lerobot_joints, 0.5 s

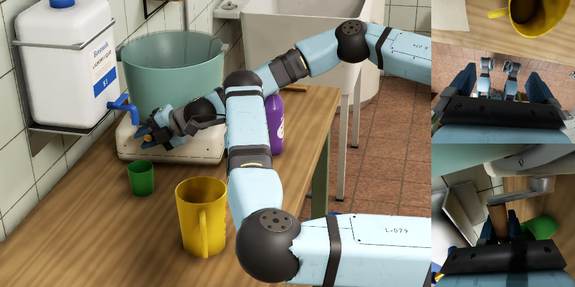R joints 96 22 -119 60 -138 32 -12, 925 -231 118, 88 0 -48, -48 -6 -88, 22. L joints 96 21 -84 92 96 -98 72, 589 45 229, 0 0 -100, 0 -100 0, 94. Torso joints 231. Camera 258 1202 953, 28 -83 -48, -95 -29 -5
{"right_j1.pos": 96.4, "right_j2.pos": 21.5, "right_j3.pos": -119.4, "right_j4.pos": 60.0, "right_j5.pos": -138.3, "right_j6.pos": 31.7, "right_j7.pos": -11.5, "right_grip.pos": 23, "left_j1.pos": 96.4, "left_j2.pos": 20.7, "left_j3.pos": -83.8, "left_j4.pos": 91.9, "left_j5.pos": 96.4, "left_j6.pos": -98.2, "left_j7.pos": 72.1, "left_grip.pos": 100, "t1.pos": 230.6}

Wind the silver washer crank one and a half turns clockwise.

{"right_j1.pos": 99.9, "right_j2.pos": 24.4, "right_j3.pos": -120.4, "right_j4.pos": 66.9, "right_j5.pos": -131.1, "right_j6.pos": 35.9, "right_j7.pos": -16.3, "right_grip.pos": 22, "left_j1.pos": 96.4, "left_j2.pos": 20.8, "left_j3.pos": -83.7, "left_j4.pos": 92.3, "left_j5.pos": 96.3, "left_j6.pos": -98.2, "left_j7.pos": 72.3, "left_grip.pos": 100, "t1.pos": 230.9}
